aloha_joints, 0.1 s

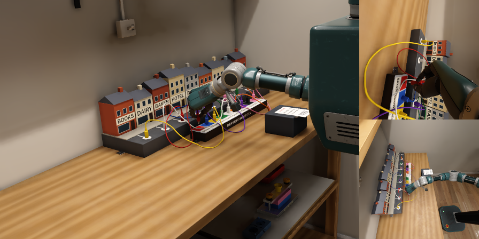R joints 40 44 -32 80 46 -47 -48, 704 -332 92, 51 -44 -74, 64 77 -2, 0, tips 16 37 124, 16 57 125, 7 45 62, -10 43 55, -22 43 50. Torso joints 694. Base. Camera -161 753 550, 63 -71 -32, -77 -64 -8
[0.694, 0.774, -0.561, 1.397, 0.799, -0.813, -0.843, 0.00, 0.016, 0.037, 0.124, 0.016, 0.057, 0.125, 0.007, 0.045, 0.062, -0.010, 0.043, 0.055, -0.022, 0.043, 0.050, 0.694, 0.000, 0.000, 0.000]

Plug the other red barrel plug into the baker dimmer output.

[0.673, 0.768, -0.565, 1.389, 0.761, -0.764, -0.850, 0.00, 0.018, 0.054, 0.117, 0.020, 0.039, 0.117, 0.007, 0.045, 0.063, -0.011, 0.043, 0.056, -0.022, 0.043, 0.050, 0.694, 0.000, 0.000, 0.000]
